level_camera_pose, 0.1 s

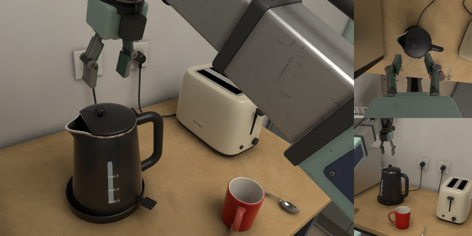R -97 216 458, -19 97 18, 68 0 73, 56. Camera 544, 6 54 84, 99 -11 0
R476554365481597518568500573056

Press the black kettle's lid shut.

R484547356481597518568500573096
